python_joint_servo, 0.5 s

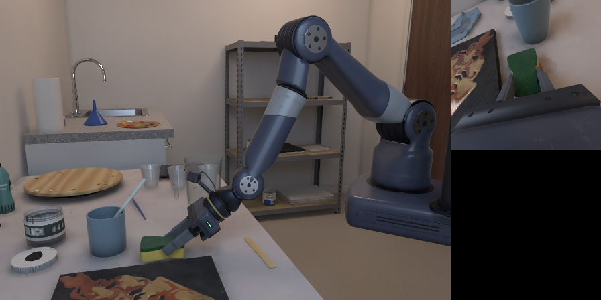R joints -51 63 88 19 -26 -11, 478 462 25, 61 52 -59, 65 -76 0, 44. Torso joints 471. Camera -12 1022 390, 51 -84 -20, -86 -52 -1
arm.servo_j([-0.886, 1.105, 1.543, 0.336, -0.458, -0.194])
arm.gripper.move(0.044)
torso.move(0.471)

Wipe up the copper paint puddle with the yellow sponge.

arm.servo_j([-0.868, 1.114, 1.546, 0.282, -0.464, -0.160])
arm.gripper.move(0.042)
